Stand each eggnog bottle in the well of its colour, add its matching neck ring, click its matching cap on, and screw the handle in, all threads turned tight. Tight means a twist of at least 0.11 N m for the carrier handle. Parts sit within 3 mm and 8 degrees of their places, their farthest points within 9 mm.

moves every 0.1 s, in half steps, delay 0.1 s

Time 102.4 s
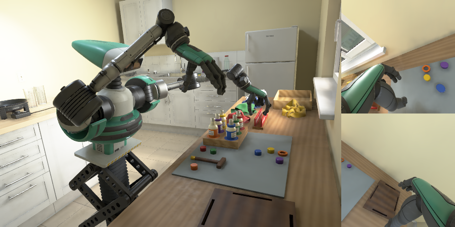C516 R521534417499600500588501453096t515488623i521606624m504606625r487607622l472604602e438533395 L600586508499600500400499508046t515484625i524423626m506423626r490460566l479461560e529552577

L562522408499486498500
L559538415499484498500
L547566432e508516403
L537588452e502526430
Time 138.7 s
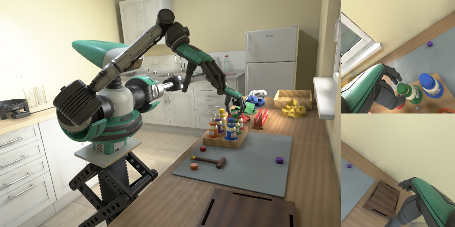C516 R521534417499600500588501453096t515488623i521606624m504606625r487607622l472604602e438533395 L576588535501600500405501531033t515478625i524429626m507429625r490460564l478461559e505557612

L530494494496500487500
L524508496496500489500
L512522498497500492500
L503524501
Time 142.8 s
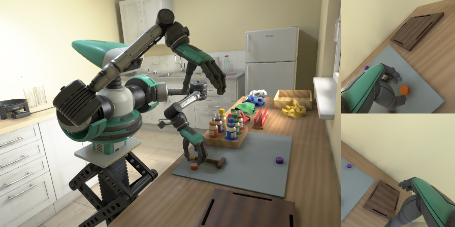C516 R521534417499600500588501453096t515488623i521606624m504606625r487607622l472604602e438533395 L515619467500600500422500562037t515479625i523427626m507427625r490460566l478461559e533563560

L499530503
L499520503
hold
hold
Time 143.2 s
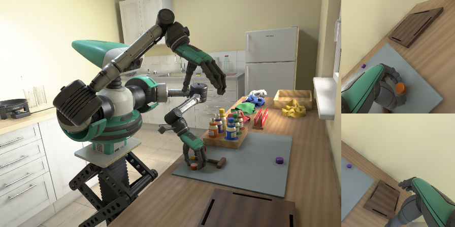C516 R521534417499600500588501453096t515488623i521606624m504606625r487607622l472604602e438533395 L515623468500600500422500562037t515479625i523427626m507427625r490460566l478461559e533565560

hold
L500500500t500494500i500506500m500505500
hold
Li500506500m500505500
Lt500495500i500506500m500505500
Lt500500499i500501500m500505500
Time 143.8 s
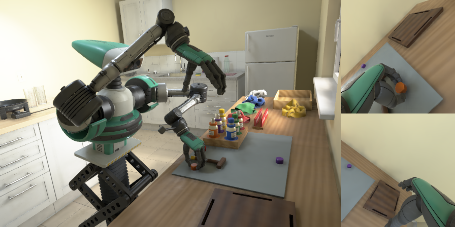C516 R521534417499600500588501453096t515488623i521606624m504606625r487607622l472604602e438533395 L515623468500600500422500562026t515474625i523433626m507433625r490460566l478461559e533565560

Lm500505500
Lt500494499i500504499m500501499
Lt501488498i500507498m500502498r500499498l500500498
Lt501490499i500505499m500501499r500500497l501500497
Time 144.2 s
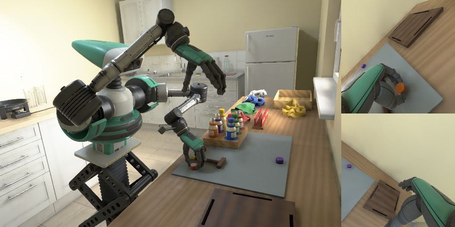C516 R521534417499600500588501453096t515488623i521606624m504606625r487607622l472604602e438533395 L515623468500600500422500562024t515474624i524435626m507435625r490460565l478461559e533565560

Lt501491498i499505499m499503499
L503486501t501491498i499506499r500500497l501499497
L509464503m500504499r500500497e501476510
L528446520500498500500t501491498i499507498l500500498e499466534
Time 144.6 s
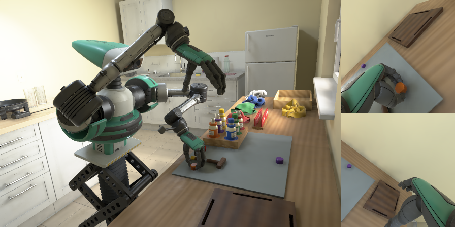C516 R521534417499600500588501453096t515488623i521606624m504606625r487607622l472604602e438533395 L516620468500600500422500562023t515473624i524434626m506435625r490460561l479460555e533563561

L549438547500494500500t501490498r500500497l500500498e491466568
L562438572500492500500l500500498e480474599
L565438584498492501500r500499497l500499498e468476607
L563444589500492500500t502489497m499504498l500499498e460480610
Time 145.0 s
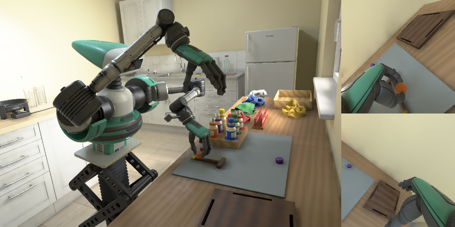C516 R521534418499600500588501453096t515488623i521606624m504606625r487607622l472604602e438533395 L527608480500600499419500558023t514473625i524435626m507435625r490460558l479460553e529557578

L560446592500492500500
L555446596500492500500r500499499l500499499
L548446600500492500500t502488497i499507498
L540448603503494501500m500504499r499499499
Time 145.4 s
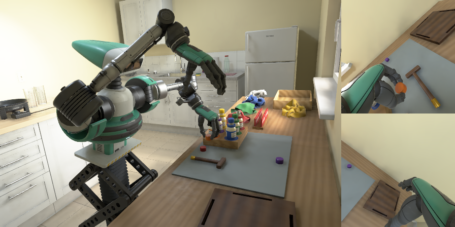C516 R521534417499600500588501453096t515488623i521606624m504606625r487607622l472604602e438533395 L538597499500600499416501554023t515473624i524435626m506435625r490458557l478458551e518556599

L534446603502494499500t502487497i499508498r499499499
L530446604500492500500
L524446606500492500500
L518458593501494502500
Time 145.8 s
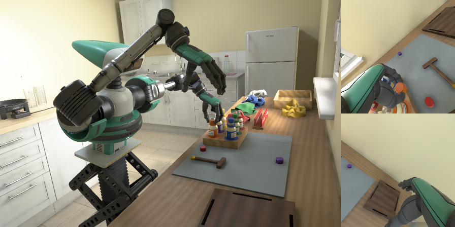C516 R521534417499600500588501453096t515488623i521606624m504606625r487607622l472604602e438533395 L545586520500600499413501550023t515473624i524435626m506435625r490458556l478458551e502557614

L509480571503496501500
L506496542502496499500
L502502518
hold
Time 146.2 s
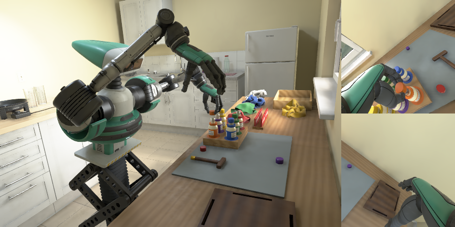C516 R521534418499600500588501453096t515488623i521606624m504606625r487607622l472604602e438533395 L546584530500600500412500547023t515473624i524435626m506435625r490458556l478458551e494558619

hold
hold
L499512498
L501524497
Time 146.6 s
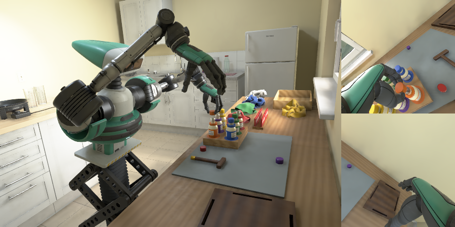C516 R521534418499600500588501453096t515488623i521606624m504606625r487607622l472604602e438533395 L546585530500600500412500547023t515473624i524435626m506435625r490458556l478458551e494558619

L500530500
L500526500
L498522501
L500520500
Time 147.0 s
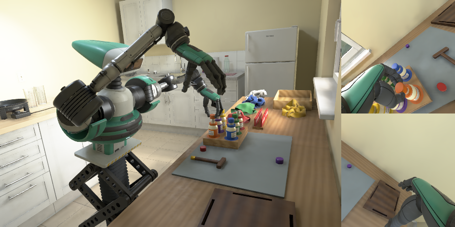C516 R521534418499600500588501453096t515488623i521606624m504606625r487607622l472604602e438533395 L546590530500600500412500547023t515473624i524435626m506435625r490458556l478458551e493558620

L500512500
hold
hold
Lt501494499i499504499m500503499
Lt500501500i500501500m500501500
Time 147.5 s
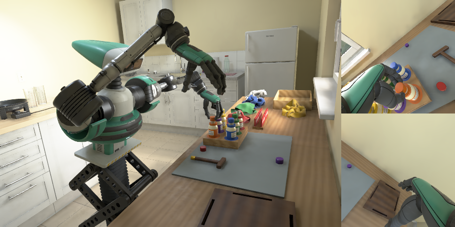C516 R521534418499600500588501453096t515488623i521606624m504606625r487607622l472604602e438533395 L546592530500600500412500547023t515473624i524435626m506435625r490458556l478458551e492558620

Li500499500m500499500
Lt500501500i500498500m500498500
Lt500501500i500497500m500497500
Lt500502500i500497500m500497500
Lt500504500i500497500m500497500
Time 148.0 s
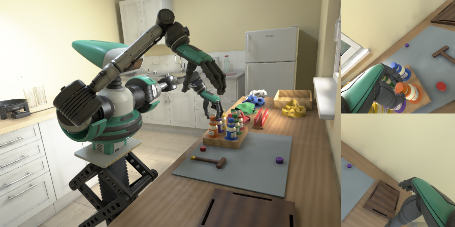C516 R521534418499600500588501453096t515488623i521606624m504606625r487607622l472604602e438533395 L546592530500600500412500547029t514475625i524431626m506432625r490458556l478458551e492558620

Lt500502500i500497500r500502503l500500502
Lm500498500r500502506l501502505
Lt501500500r500502506l500501503
Lr500500503l501502505
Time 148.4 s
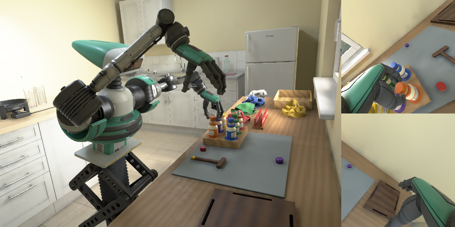C516 R521534417499600500588501453096t515488623i521606624m504606625r487607622l472604602e438533395 L546592530500600500412500547034t515477624i524429626m506429625r490460562l478460555e492558620

L500498500i499501499r500500502l500501504
L500490500r500500502l501501503
L500476500l500500502
L506470498497500497500r500500502
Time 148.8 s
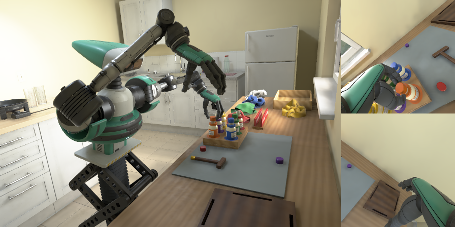C516 R521534418499600500588501453096t515488623i521606624m504606625r487607622l472604602e438533395 L546589530500600500412500547033t515478624i523430625m506429625r490460564l478461559e493558620

L516472492495500491500r500500502
L524486490494500489500
L526500489494500489500
L519516494495500491500
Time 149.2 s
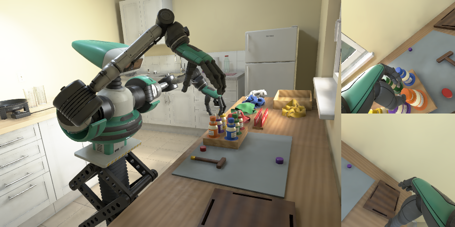C516 R521534417499600500588501453096t515488623i521606624m504606625r487607622l472604602e438533395 L551587528507600496412508547033t515478624i523430625m506429625r490460566l478461559e494558619

L508524499
L499528503
L497536503t499499500e492508507
L501538502e493512504
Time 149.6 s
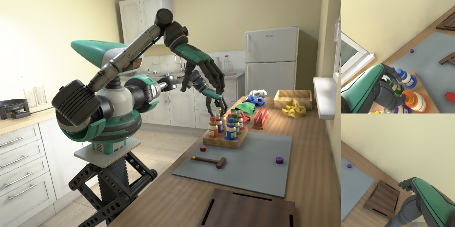C516 R520534418500600500588500453096t515488623i521606624m504606625r487607622l472604602e438533395 L551588528509599495412510547030t515474623i523430625m506429625r490460566l478461559e493558620

hold
Lt500504502
Lt500505503
Lt500506503
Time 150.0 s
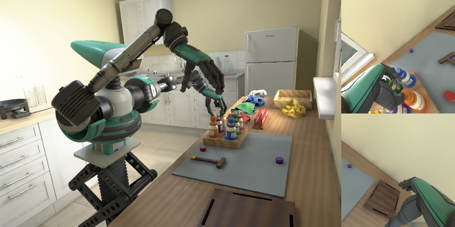C516 R520534418499600500588501453096t515488623i521606624m504606625r487607622l472604602e438533395 L550588528508600495412510547029t515473623i523430625m506429625r490460566l478461559e493559620

L506530500t500509503i500498500m500499500
L506510500t501510503
L504488499t501510502
L498472494499502498500t501510502
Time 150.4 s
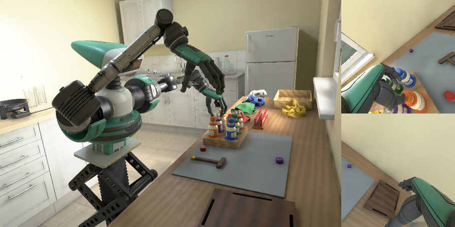C516 R521534417499600500588501453096t515488623i521606624m504606625r487607622l472604602e438533395 L551587528507600495412509547038t515481626i523428625m506428625r490460566l478461559e494559619

L487464487499508498500t500505500
L477476480502520499500t500498499
L472496473503532501500t500495499
L470512468503540503500
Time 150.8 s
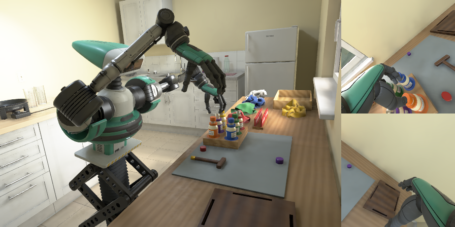C516 R521534418499600500588501453096t515488623i521606624m504606625r487607622l472604602e438533395 L547583524507600496419508558038t515481625i523428625m506428625r490460566l478461559e495558618

L467520464504542505500
L463522464506542504500
L461522464505542503500
L464524468503542503500
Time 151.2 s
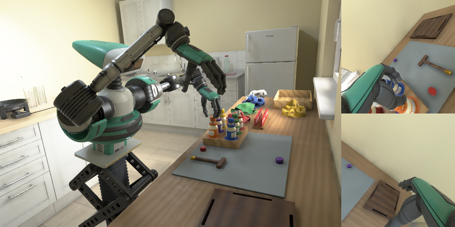C516 R521534417499600500588501453096t515488623i521606624m504606625r487607622l472604602e438533395 L539588517503600498442503581036t515479625i523428625m506428625r490460566l478461559e498558617

L469530470504542505500
L470544472504536505500
L468562473503528503500
L472588480501516502500
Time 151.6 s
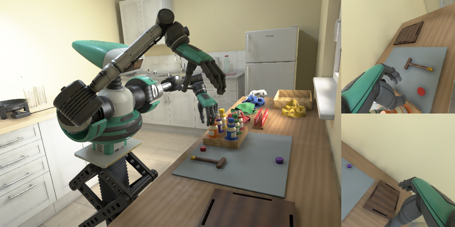C516 R521534417499600500588501453096t515488623i521606624m504606625r487607622l472604602e438533395 L533598511500600500462500593036t515479625i523428625m506428625r490460566l478461559e501558615

L479606488
L487598498500500500500
L492574501
L496540501
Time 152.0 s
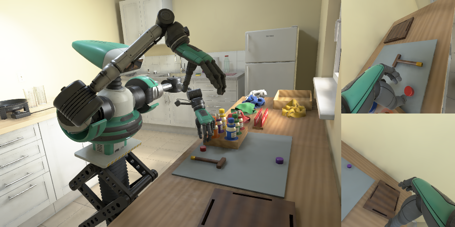C516 R521534418499600500588501453096t515488623i521606624m504606625r487607622l472604602e438533395 L531614510499600500463500593036t515479625i523428625m506428625r490460566l478461559e501560615

L498516501
hold
hold
hold
L500512500
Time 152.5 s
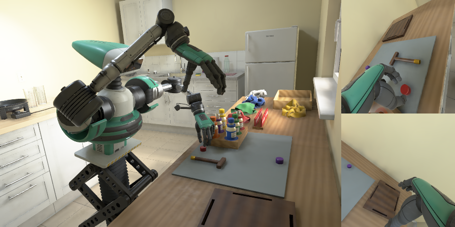C516 R521534418499600500588501453096t515488623i521606624m504606625r487607622l472604602e438533395 L530616510500600500463500593036t515479625i523428625m506428625r490460566l478461559e501560615

L500526500
L498534501
L498530501
L498520501
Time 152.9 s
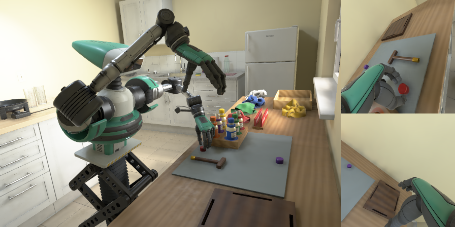C516 R521534417499600500588501453096t515488623i521606624m504606625r487607622l472604602e438533395 L530621510500600500463500593036t515479625i523428625m506428625r490460566l478461559e502561614

hold
hold
hold
Lt500494500i500504501m500505500
hold
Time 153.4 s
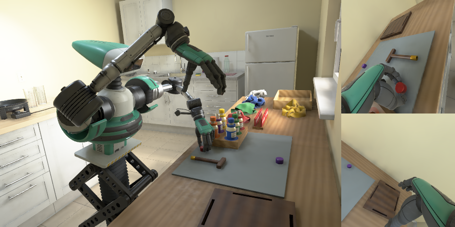C516 R521534417499600500588501453096t515488623i521606624m504606625r487607622l472604602e438533395 L530623510500600500463500593036t515479625i523428625m506428625r490460566l478461559e502561614

Lt500494500i500505500m500505500
Lt499494500i500507500m500505500
Lt499497500i500507500m500505500
Lt500497499i500502499m500501499
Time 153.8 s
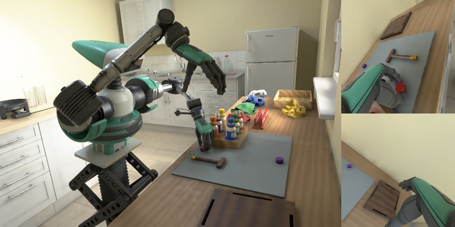C516 R521534417499600500588501453096t515488623i521606624m504606625r487607622l472604602e438533395 L530623510500600500463500593025t515473625i524433626m506434626r490460566l478461559e502561614

Lt501492498i499502499m500502499r500500499l501500499
Lt502487496i499503498m500503498r500500497l501500497
Lt502486496i499506498m500505498
Lr500500497
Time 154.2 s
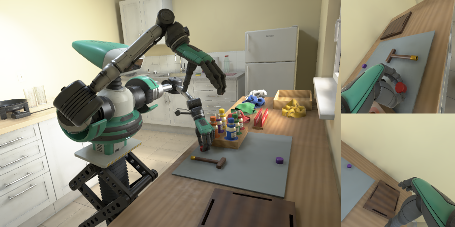C516 R521534417499600500588501453096t515488623i521606624m504606625r487607622l472604602e438533395 L530623510500600500463500593023t515471624i524433626m506434625r490460563l479461557e502561614

L500486500t501488497i499508498m500507498r500500497l501500498
L504464499l501499498
L509432497m500506498r500500497l501499498
L513404496r500499497l500500498
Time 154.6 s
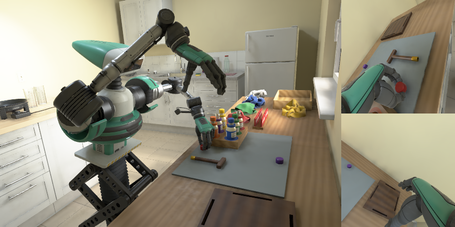C516 R521534418499600500588501453096t515488623i521606624m504606625r487607622l472604602e438533395 L531619510500600500463500593023t515472624i524433625m506435625r490460561l479460555e501560615

L516388497
L520384502r500499498l500500498
L532390515500498500500
L550402530500492500500
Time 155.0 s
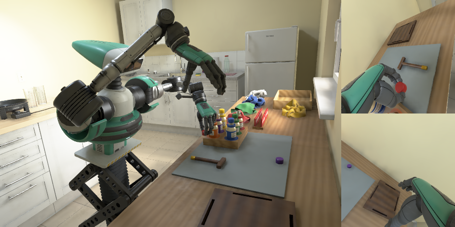C516 R521534417499600500588501453096t515488623i521606624m504606625r487607622l472604602e438533395 L536594511500600500462500593023t515472624i524433625m506435625r490459558l479460552e503558614

L566424546500484500500r500499499l500499499
L579448560501476502500
L588466570501474502500
L591476573500474500500r499499499l500499499
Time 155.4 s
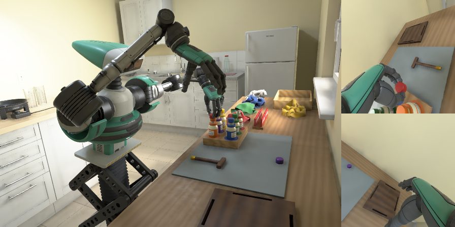C516 R521534417499600500588501453096t515488623i521606624m504606625r487607622l472604602e438533395 L551582522499600500450500586023t515472624i524433625m506435625r490458557l478459552e501557615

L590480576499474498500
L588480576500472500500
L586478577500472500500
L584478577502472499500
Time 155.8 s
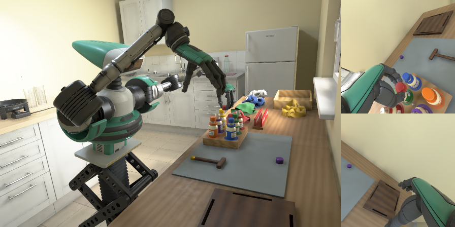C516 R521534418499600500588501453096t515488623i521606624m504606625r487607622l472604602e438533395 L569578537499600499434500575023t515472624i524433625m506435625r490458556l478458551e501557615

L579488573501472497500
L572506567501474497500
L552526550502480499500
L526546527
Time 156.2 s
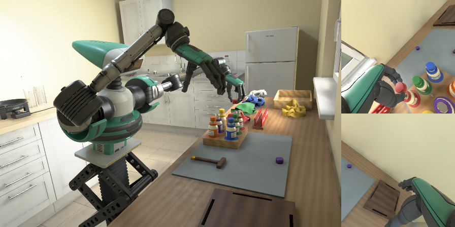C516 R521534417499600500588501453096t515488623i521606624m504606625r487607622l472604602e438533395 L582578549500600500423500564023t515472624i524433625m506435625r490458556l478458551e502557614

L508544510
L499524503499500498500
hold
hold
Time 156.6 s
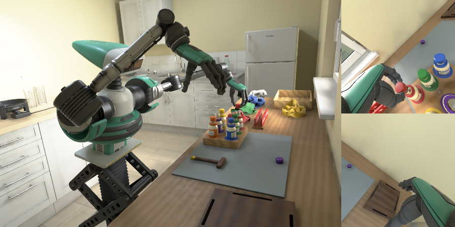C516 R521534417499600500588501453096t515488623i521606624m504606625r487607622l472604602e438533395 L584584552500600500422500562023t515472624i524433625m506435625r490458556l478458551e500557615

L500500500
L500502500
L500512500
L500522500
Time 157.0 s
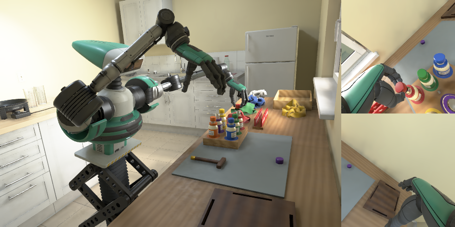C516 R521534417499600500588501453096t515488623i521606624m504606625r487607622l472604602e438533395 L584586552500600500422500562023t515472624i524433625m506435625r490458556l478458551e500557616

L500528500
L500526500
L498524501
L500520500
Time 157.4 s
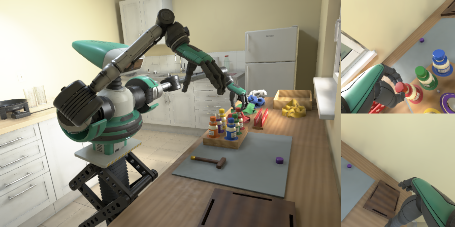C516 R521534418499600500588501453096t515488623i521606624m504606625r487607622l472604602e438533395 L584591552500600500422500562023t515472624i524433625m506435625r490458556l478458551e499558616

hold
hold
hold
Lt501491498i499506499m500505498r500499500
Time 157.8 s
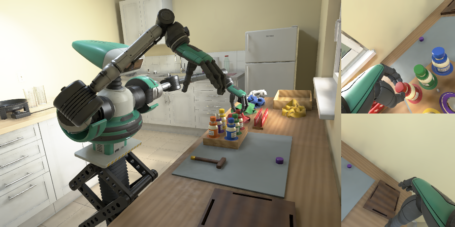C516 R521534418499600500588501453096t515488623i521606624m504606625r487607622l472604602e438533395 L584592552500600500422500562023t515472624i524433625m506435625r490458556l478458551e499558616

Lt500497500i500502500m500502500r500499500
Lt500501500i500499500m500499500r500501500
Lt500501500i500498500m500498500r500501500
Lt500501500i500498500m500498500
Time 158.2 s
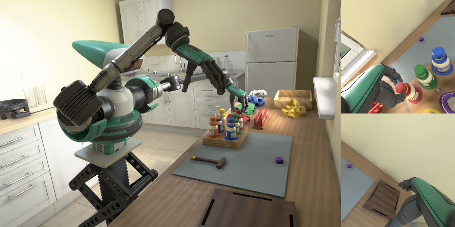C516 R521534417499600500588501453096t515488623i521606624m504606625r487607622l472604602e438533395 L584592552500600500422500562027t515474625i524432626m506433625r490458556l478458551e499558616

Lt500502500i500497500m500497500
Lt500503500i500497500m500497500
Lm500497500r500500502l500501501
Li500500499r500500504l500502504
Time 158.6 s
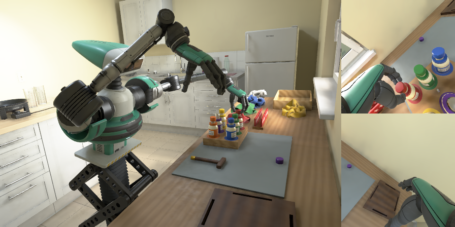C516 R521534417499600500588501453096t515488623i521606624m504606625r487607622l472604602e438533395 L584592552500600500422500562032t515476625i524429626m506430626r490458556l478458551e499558616

Li500501500r500501503l501503504
Lr500501506l501501505
hold
L498496501r500501504l501500503
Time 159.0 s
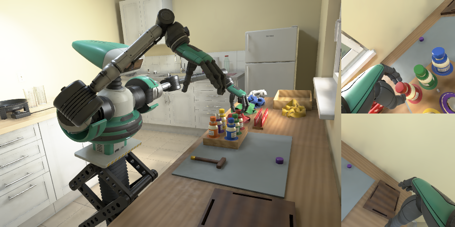C516 R521534417499600500588501453096t515488623i521606624m504606625r487607622l472604602e438533395 L584592552500600500422500562032t515477625i524430626m506429626r490459563l478460557e499558616

L498484501r500500502l500500502
L501470497r500500502l500500502
L512468492496500495500
L521478487492500490500
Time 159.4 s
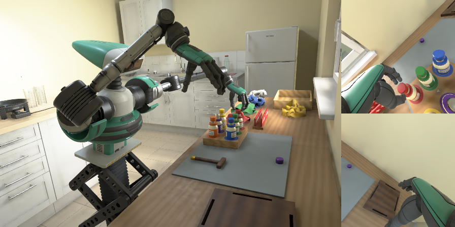C516 R521534417499600500588501453096t515488623i521606624m504606625r487607622l472604602e438533395 L586587551502600498422503562032t515477625i524430626m506429626r490460566l478461559e500558616

L525494487492498488500
L520508489492500490500
L511520494
L502524499
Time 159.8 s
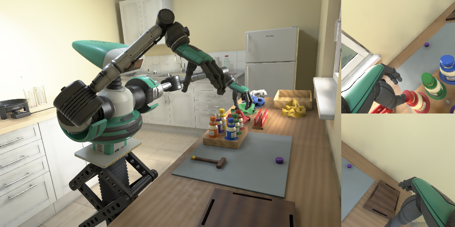C516 R521534418499600500588501453096t515488623i521606624m504606625r487607622l472604602e438533395 L589587549508599494422510562033t515477625i524430626m506429626r490459566l478461559e500558615

L499534503
L501540502
L503538501t500501500
hold
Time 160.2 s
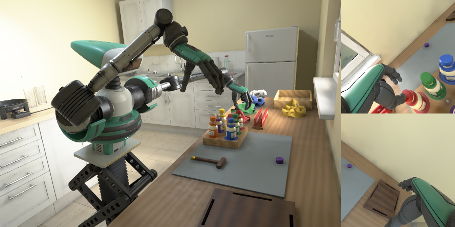C516 R520534417500600500588500453096t515488623i521606624m504606625r487607622l472604602e438533395 L588588549508599494422510562030t514475624i524430626m506429626r490459566l478461559e500558616

Lt501504501
hold
Lt501505502
L504522501t501507502i500498500m500499500
L504496501
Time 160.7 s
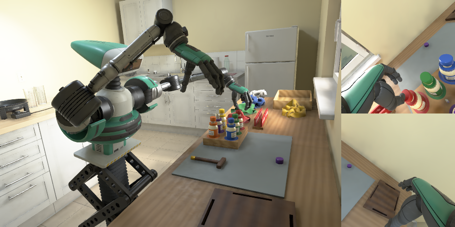C516 R520534417499600500588501453096t515488623i521606624m504606625r487607622l472604602e438533395 L588588549507600494422509562031t514475623i524429626m506429626r490459566l478461559e500558616

L506476492t501508502
L506462479497498499500t501507502
L508472453499496498500t500500499
L511500418501494502500t500497499
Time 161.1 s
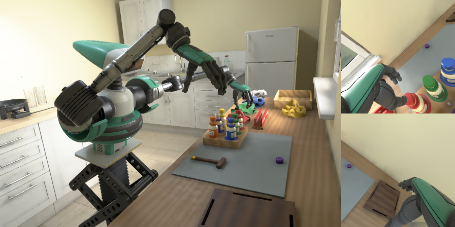C516 R521534418499600500588501453096t515488623i521606624m504606625r487607622l472604602e438533395 L590584546507600494422509561040t515483626i524428626m506428626r490459566l478461559e503558613

L519524393503494503500
L523536385503494503500t500498500
L523536385503492501500e562504433
L522534388501492502500
